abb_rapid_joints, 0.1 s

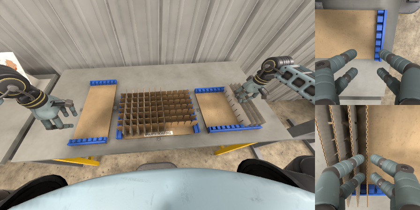R joints 64 77 -73 82 -94 81 93, 455 -506 96, 0 0 -100, -1 100 0, 9, tips 18 -13 131, 19 12 131, -19 13 131, -19 -12 131. L joints 84 95 -82 131 -89 91 -143, 340 355 182, 0 0 -100, -100 -2 0, 34, tips 19 25 131, 19 -25 131, -19 -25 131, -19 25 131. Torso joints 739. Base. Head -4 57. Camera 122 -5 593, 54 -4 -84, -7 -100 0
T_ROB_R: MoveAbsJ [64.3,77.3,-72.7,81.6,-94.4,81.4,92.9], vmax, fine, tool0;
T_ROB_R: g_MoveTo 8.6;
T_ROB_R: Set_thumb [18.2,-12.8,131.4];
T_ROB_R: Set_index [18.6,11.9,131.2];
T_ROB_R: Set_middle [-18.6,12.6,131.0];
T_ROB_R: Set_ring [-18.6,-12.3,130.9];
T_ROB_L: MoveAbsJ [83.6,94.7,-82.3,131.0,-88.9,90.8,-142.8], vmax, fine, tool0;
T_ROB_L: g_MoveTo 34.4;
T_ROB_L: Set_thumb [18.8,25.5,131.0];
T_ROB_L: Set_index [18.6,-25.1,130.8];
T_ROB_L: Set_middle [-18.6,-25.4,130.8];
T_ROB_L: Set_ring [-18.6,25.4,131.1];
Set_torso [738.9];
Set_base [0.0,0.0,0.0];
Set_head [-4.0,57.1];

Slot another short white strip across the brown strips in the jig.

T_ROB_R: MoveAbsJ [64.9,77.3,-73.5,81.5,-94.2,81.3,92.9], vmax, fine, tool0;
T_ROB_R: g_MoveTo 8.8;
T_ROB_R: Set_thumb [18.2,-13.0,131.4];
T_ROB_R: Set_index [18.6,12.1,131.1];
T_ROB_R: Set_middle [-18.6,12.2,131.2];
T_ROB_R: Set_ring [-18.6,-12.7,131.0];
T_ROB_L: Set_index [18.6,-25.3,130.7];
T_ROB_L: Set_middle [-18.6,-25.6,130.7];
T_ROB_L: Set_ring [-18.6,25.5,131.0];
